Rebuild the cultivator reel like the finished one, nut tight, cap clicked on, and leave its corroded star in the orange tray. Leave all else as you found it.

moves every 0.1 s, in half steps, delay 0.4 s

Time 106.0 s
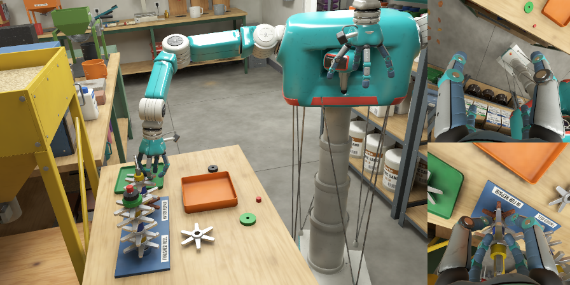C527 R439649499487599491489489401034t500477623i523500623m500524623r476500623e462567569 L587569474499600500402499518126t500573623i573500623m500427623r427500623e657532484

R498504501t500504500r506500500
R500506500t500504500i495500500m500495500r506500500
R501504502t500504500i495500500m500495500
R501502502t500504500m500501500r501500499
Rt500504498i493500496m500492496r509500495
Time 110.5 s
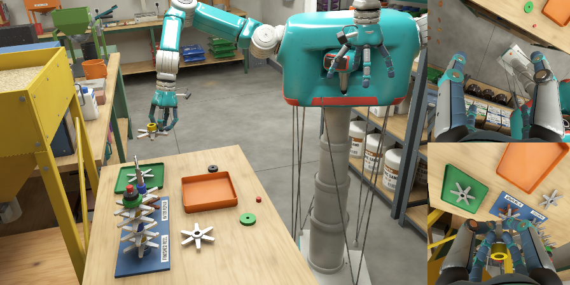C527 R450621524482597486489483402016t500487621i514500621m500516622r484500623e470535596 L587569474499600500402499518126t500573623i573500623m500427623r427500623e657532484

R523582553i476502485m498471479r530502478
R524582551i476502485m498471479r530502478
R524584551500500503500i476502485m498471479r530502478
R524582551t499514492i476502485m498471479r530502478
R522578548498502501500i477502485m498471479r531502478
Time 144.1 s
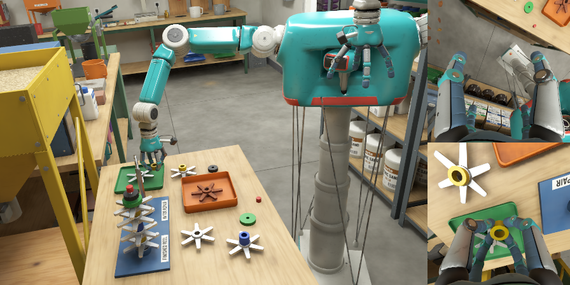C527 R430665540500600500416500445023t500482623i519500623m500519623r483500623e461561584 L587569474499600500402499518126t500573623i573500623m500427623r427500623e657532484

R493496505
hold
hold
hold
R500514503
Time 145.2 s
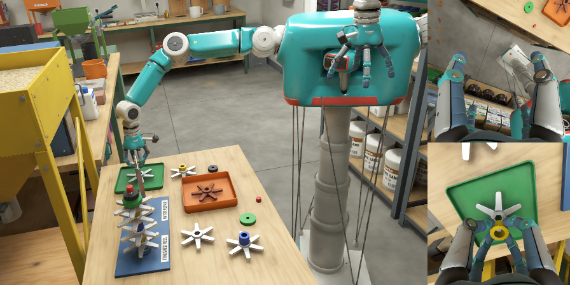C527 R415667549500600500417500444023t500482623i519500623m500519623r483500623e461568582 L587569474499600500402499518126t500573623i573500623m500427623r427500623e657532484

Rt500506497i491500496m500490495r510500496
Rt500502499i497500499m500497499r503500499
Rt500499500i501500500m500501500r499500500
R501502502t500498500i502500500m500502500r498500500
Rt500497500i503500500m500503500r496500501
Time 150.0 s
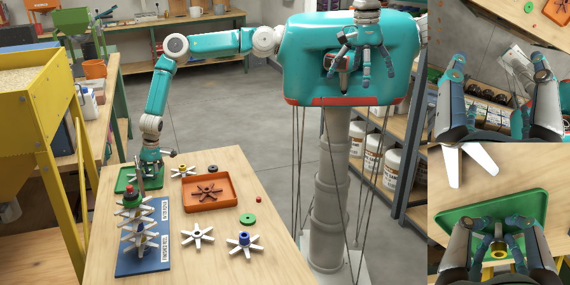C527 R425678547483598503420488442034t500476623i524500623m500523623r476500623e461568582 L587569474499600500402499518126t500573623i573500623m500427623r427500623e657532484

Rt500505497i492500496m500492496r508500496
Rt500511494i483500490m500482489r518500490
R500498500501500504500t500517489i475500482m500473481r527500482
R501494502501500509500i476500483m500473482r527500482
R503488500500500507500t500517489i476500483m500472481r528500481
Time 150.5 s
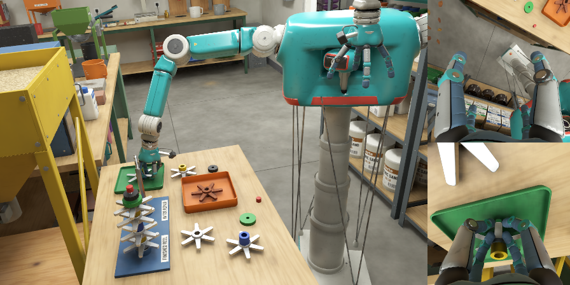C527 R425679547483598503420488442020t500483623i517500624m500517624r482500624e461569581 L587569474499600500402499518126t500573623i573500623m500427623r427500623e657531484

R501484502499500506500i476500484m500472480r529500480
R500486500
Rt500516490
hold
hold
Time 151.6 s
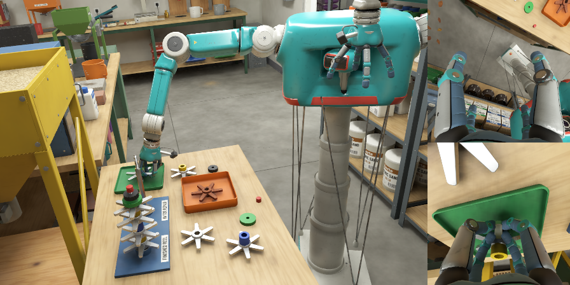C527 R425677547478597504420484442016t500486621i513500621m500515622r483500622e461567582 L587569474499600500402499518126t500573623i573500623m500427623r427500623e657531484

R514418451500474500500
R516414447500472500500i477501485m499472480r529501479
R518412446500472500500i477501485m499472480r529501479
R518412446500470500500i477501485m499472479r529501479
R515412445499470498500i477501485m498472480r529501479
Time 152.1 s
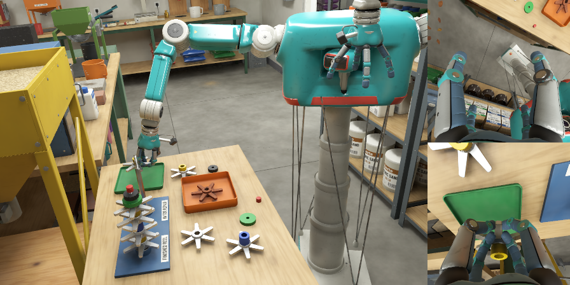C527 R426662541478598502427485433016t500486621i513500621m500515622r483500622e462557584 L587569474499600500402499518126t500573623i573500623m500427623r427500623e657531484

R515412445499472498500i477501485m498472480r529501479
R516412447500472500500i477501485m498472480r529501479
R516416447500472500500i477501485m498472480r529501479
R516422450500474500500i477501486m498472480r529501479
R514436454500476500500i477501486m498472480r530501479
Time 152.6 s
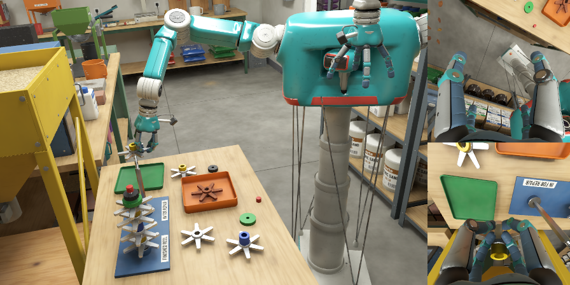C527 R431637524479598495450485415016t500486621i513500621m500515622r483500622e463548586 L587569474499600500402499518126t500573623i573500623m500427623r427500623e657531484

R513452456500478500500i477501486m498472480r530501479
R514478454500480500500i477502485m498472480r530501479
R515500448500480500500i477502485m498472480r529501479
R512514455500482500500t499515491i477502485m498472480r530501479
R508516467500488500500i477502485m498472480r530502478
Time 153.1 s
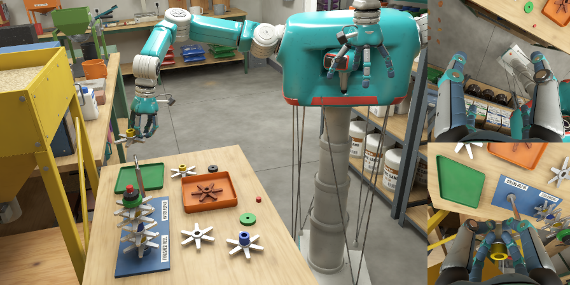C527 R435617510481598490472485405016t500486621i513500621m500515622r483500622e464547584 L587569474499600500402499518126t500573623i573500623m500427623r427500623e657531484

R506508484500494500500i477502485m498472480r530502478
Ri477502486m498472480r529502479
R501496502498500501500i477502486m497472480r529502479
Ri477502485m497472479r530502478
Rt499515491i477502486m497472480r530502478
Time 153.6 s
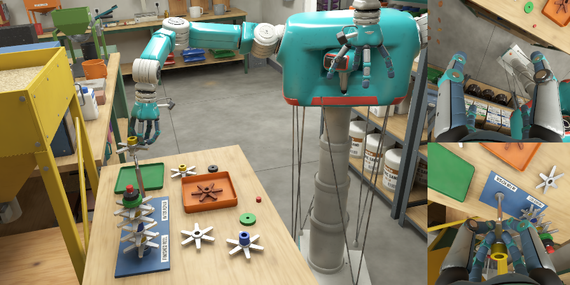C527 R438619498483598488486486402016t500486621i513500621m500515622r483500622e462553575 L587569473499600500402499518126t500573623i573500623m500427623r427500623e657531484

Rt499515491i477502485m497472479r530502478
Rt499515491i477502486m497472480r530502479
Rt499515491i477502485m497472479r530502478
R501498502t499515491i478502486m497472479r530502478
R498508501500496500500t499515491i478502486m497471479r530502478
R496520501500492500500t499515491i478502486m497471479r530502478e500502493
R497532500t499515491i478502486m497471479r530502478
R500538500500498500500t499515491i478502486m497471479r530502478
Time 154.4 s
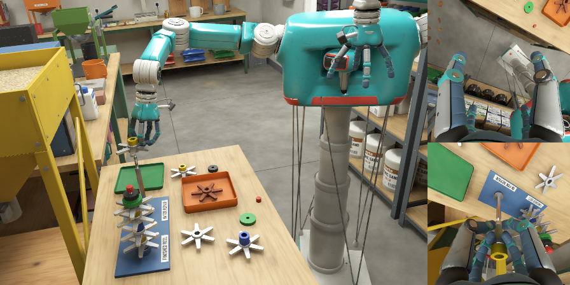C527 R438619498483598488487486402016t500486621i513500621m500515622r483500622e462553574 L587569474499600500402499518126t500573623i573500623m500427623r427500623e657531484

R500548503502500499500t499515491i478502486m497471479r530502478
R498552501502500499500t499515491i478502486m497471479r530502478
R500548500502500499500t499515491i478502486m497471479r530502478
R501542502t499515491i478502486m497471479r530502477
R501548502t499515492i478502487m497471479r530502478
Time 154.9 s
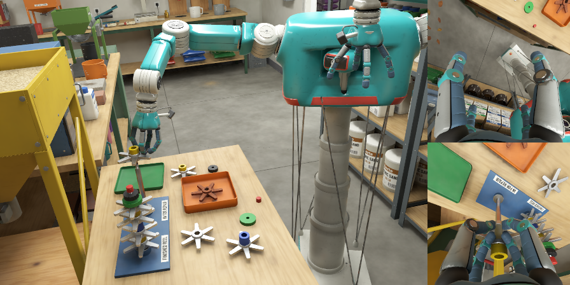C527 R437628498484598488490486401016t500486621i513500621m500515622r483500622e462555573 L587569474499600500402499518126t500573623i573500623m500427623r427500623e657532484

R498564501t499515492i478502487m497471479r530502478
R498574501i478503487m497471479r530502478
R497578500t499515491i478503486m497471479r530502477
R499580498t499515491i478503486m497471479r530502477
R499578498t499515491i478503486m497471479r530502477
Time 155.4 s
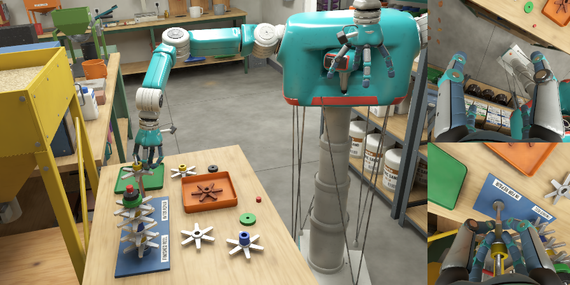C527 R437642498485598489490487401016t500486621i513500622m500515622r483500622e462561570 L587569474499600500402499518126t500573623i573500623m500427623r427500623e657531484

R497570500t499515491i478503486m497471479r530502477e507542475
R497560500t499515491i478503486m497471479r530502477e508534477
R499542498t499515491i478503486m497471479r530502477
R497526500t499515491i478503487m496471479r530502477
R497510500t499515491i479503487m496471479r530502477
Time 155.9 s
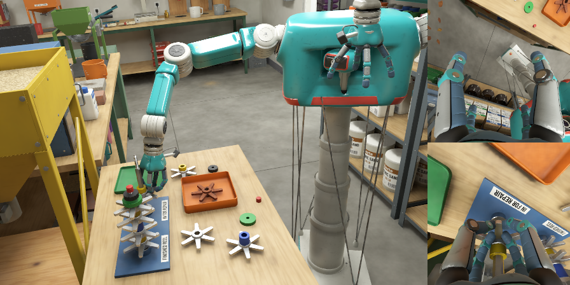C527 R438664498485598489490487401016t500486622i513500622m500515622r483500622e463573565 L587569474499600500402499518126t500573623i573500623m500427623r427500623e657531484

R497500500t499515491i479503487m496471479r530502477
Rt499515491i479503487m496471479r530502477
Rt499515491i479503487m496471479r530502477
Rt499515491i479503487m496471479r530503477
Rt499514491i479503487m496471479r530503477
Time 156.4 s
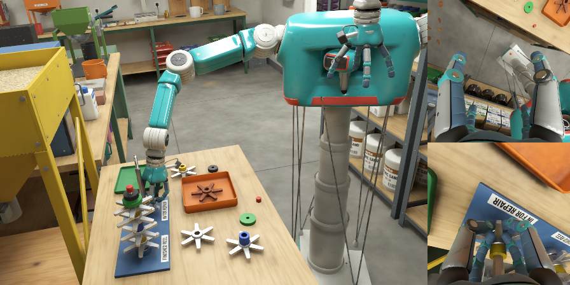C527 R438673498485598489490487401016t500486621i514500622m500515622r483500622e465580561 L587569474499600500402499518126t500573623i573500623m500427623r427500623e657532484

Rt499514491i479503487m496471479r530503477
Rt499514491i479503487m496471479r530503477
Rt499511494i484502491m498477485r524502484
Rt500504498i494501497m499491496r509501496
Rt500499500i501500500m500501500r499500500
Rt500498500i502500500m500502500r498500500
Rt500497500i503500500m500503500r496500500
Rm500503500
hold
Rm500503501r496500501
Rm500504501r495500502
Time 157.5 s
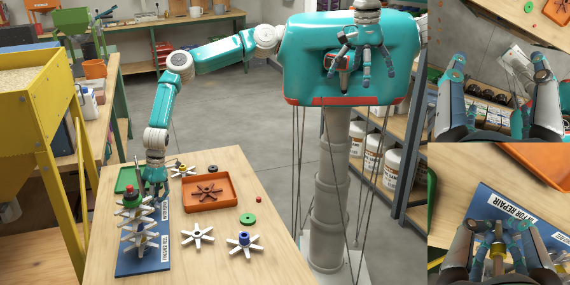C527 R438673498485598489490487401020t500484622i516500622m500517622r482500622e465580561 L587569474499600500402499518126t500573623i573500623m500427623r427500623e657532484

hold
Rm500505501r494500502
hold
Rm500505502r493500502
R498496501t500498500i504500500m500508502r491500502
R506488505t500496501i505500501m500510503r489500503
R513476511t500496501m500511503r488500503
R519460516t500497501i503500501r490500503
R524448517t500498501m500501500r500500501
R533454506m500496499r505500499
R543468491i501500500
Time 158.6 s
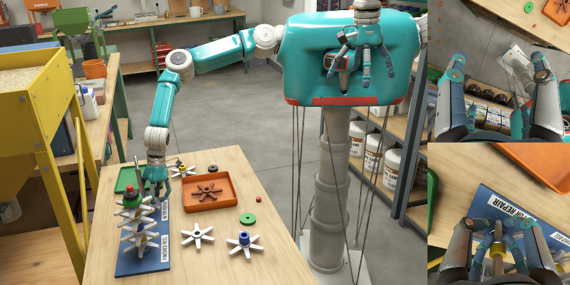C527 R438672499485598489490487401031t500479622i521500623m500524623r475500623e464579562 L587569474499600500402499518126t500573623i573500623m500427623r427500623e657532484

R554484476r504500499
R567496462500502500500
R581500452
R591500448502502499500
R593500444
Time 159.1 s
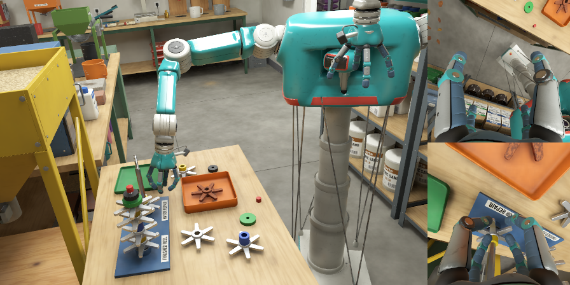C527 R447662499485598489490487401035t500477623i523500623m500525624r474500624e462571567 L587569474499600500402499518126t500573623i573500623m500427623r427500623e657532484

R593502444e522522441
R594502443
R595502444499502498500
R594500446
R594500446500502500500
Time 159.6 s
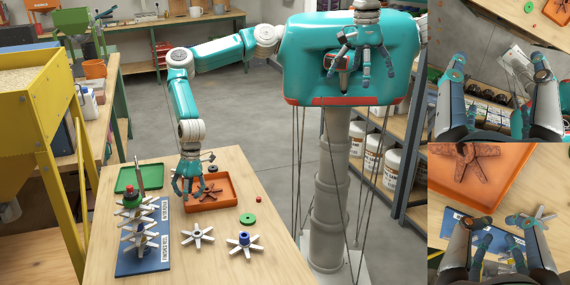C527 R470663485485598489489488401034t500477623i524500623m500524623r476500623e465576556 L587569474499600500402499518126t500573623i573500623m500427623r427500623e657532484

R593500444
R593502444
R591502445500502500500e562518432
R586500449
R568500461
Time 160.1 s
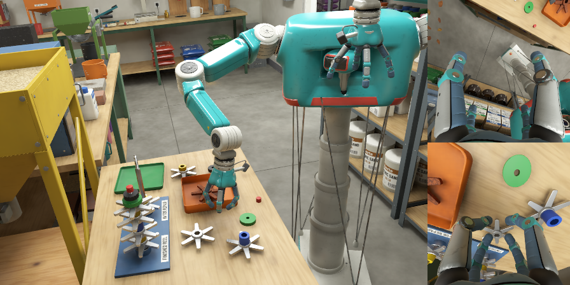C527 R495664470486598489487488402034t500477623i524500623m500524623r476500623e474583539 L587569474499600500402499518126t500573623i573500623m500427623r427500623e657532484

R549502475
R527510486
R513518494
R504514499
hold
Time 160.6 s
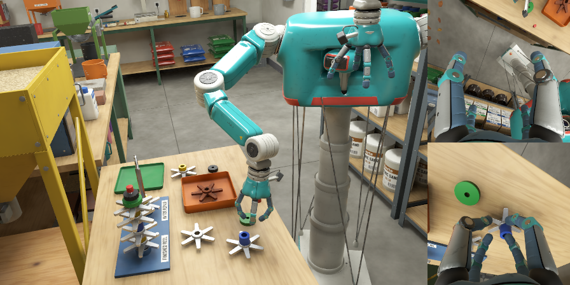C527 R517665457485598490486488402034t500477623i524500623m500524623r476500623e490588523 L587569473499600500402499518126t500573623i573500623m500427623r427500623e657532484

hold
hold
hold
R498520501
R496542498500498500500
R496548498
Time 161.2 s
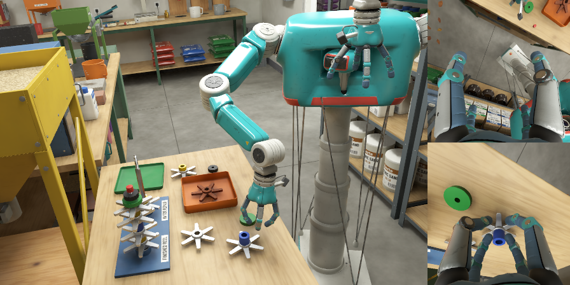C527 R519668455485598490486488402034t500477623i524500623m500524623r476500623e494590520 L587569474499600500402499518126t500573623i573500623m500427623r427500623e657532484

R496540498500498500500
R497524500
hold
hold
hold
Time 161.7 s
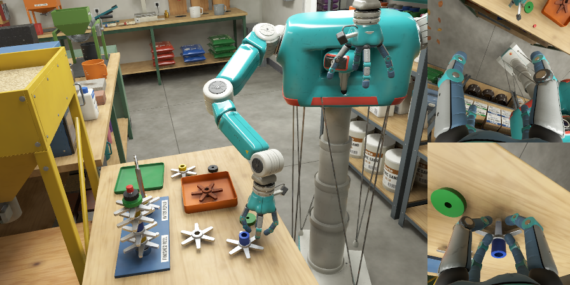C527 R519675454486598490487488402034t500477623i524500623m500524623r476500623e496594520 L587569474499600500402499518126t500573623i573500623m500427623r427500623e657532484

hold
R494498499
R490498497
R491498494
R491500494t500505500i496500500m500495500r505500500
R495500496i495500500
R498502501t500505500i495500500m500495500r505500500
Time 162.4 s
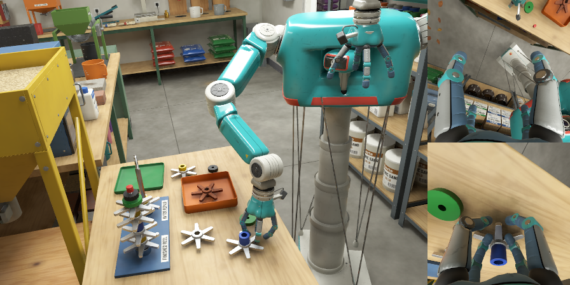C527 R518679454486598490488488401034t500477623i524500623m500524623r476500623e498596520 L587569474499600500402499518126t500573623i573500623m500427623r427500623e657532484

R500504503t500505500i495500500m500494500r506500500
R500504503t500504500i495500500m500495500r506500500
R501502502t500503499i496500498m500495498r505500498
Rt500510494i485500492m500484491r515500491
R501498502497500502500t500516490i477500485m500475484r524500484
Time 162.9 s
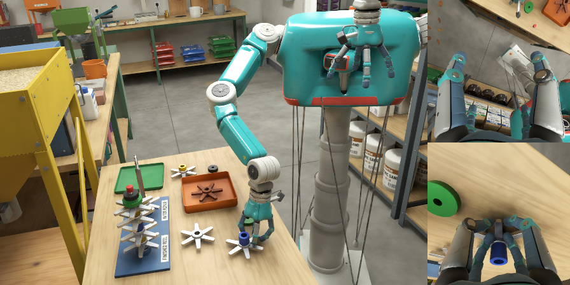C527 R516679453486598490488488401025t500481623i520500623m500520623r480500623e499597520 L587569474499600500402499518126t500573623i573500623m500427623r427500623e657532484

R501494502495500506500t500510494i486500492m500483490r516500490
R501486502495500506500t500510494i484500491m500481489r518500489
R500482503t500511494i483500491m500480489r519500489
R500486503
Rm500480488
